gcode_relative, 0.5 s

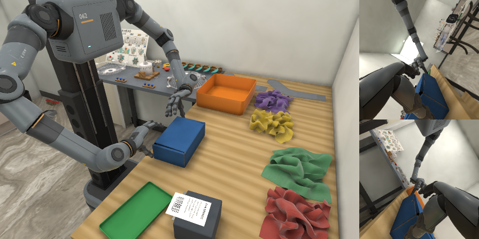R 449 -150 85, 25 66 -71, -28 75 60, 96, tips 16 -12 122, 29 106 123, 6 107 124, -18 107 121. L 443 54 84, 33 -61 -72, 19 79 -58, 96, tips 17 12 122, 29 -104 124, 6 -107 125, -18 -107 121. Base. Camera 894 -688 639, -42 72 -55, 88 48 -4

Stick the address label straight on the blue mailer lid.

T1 G91 G1 X1.3 Y-8.7 Z32.5 A0.0 B-0.5 C-0.5 S96.0
T1 M100 (thumb) 0.7 1.2 0.9
T1 M100 (index) -1.2 -6.4 1.3
T1 M100 (middle) 0.0 -4.2 1.0
T1 M100 (ring) 0.1 -3.0 0.0
T2 G91 G1 X3.9 Y-1.9 Z2.0 A2.8 B2.5 C1.0 S96.0
T2 M100 (thumb) -0.2 1.1 0.1
